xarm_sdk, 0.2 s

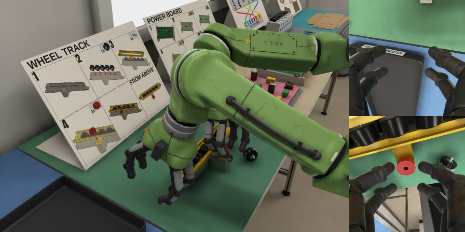R 485 -33 68, -23 12 -97, -45 -89 0, 33, tips 18 -25 147, 18 24 147, -18 24 146, -18 -24 147. L 599 165 108, 36 -2 -93, -91 23 -36, 60, tips 18 38 146, 18 -38 147, -18 -38 146, -18 38 146. Base. Camera 407 569 528, 29 -80 -52, -94 -34 0
right.set_servo_cartesian([484.6, -33.2, 67.9, -179.8, 15.2, -27.0])
right.set_gripper_position(222)
right.move_thumb(18.3, -24.7, 146.9)
right.move_index(18.4, 24.3, 146.5)
right.move_middle(-18.4, 24.1, 146.1)
right.move_ring(-18.4, -24.3, 146.7)
left.set_servo_cartesian([599.1, 164.9, 107.7, -159.1, 3.5, -102.7])
left.set_gripper_position(404)
left.move_thumb(18.4, 37.9, 146.4)
left.move_index(18.4, -38.0, 146.5)
left.move_middle(-18.4, -38.0, 146.5)
left.move_ring(-18.4, 37.9, 146.3)
base.move(0.0, 0.0, 0.0)

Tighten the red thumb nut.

right.set_servo_cartesian([483.4, -40.6, 69.2, -180.3, 15.0, 2.4])
right.set_gripper_position(221)
right.move_thumb(18.3, -24.6, 146.9)
right.move_index(18.4, 25.0, 146.5)
right.move_middle(-18.4, 24.4, 146.2)
right.move_ring(-18.4, -24.3, 146.1)
left.set_servo_cartesian([599.0, 165.2, 107.7, -159.1, 3.5, -102.7])
left.set_gripper_position(410)
left.move_thumb(18.4, 38.3, 146.4)
left.move_index(18.4, -38.8, 146.5)
left.move_middle(-18.4, -38.8, 146.5)
left.move_ring(-18.4, 38.6, 146.4)
base.move(0.1, -0.1, 0.0)
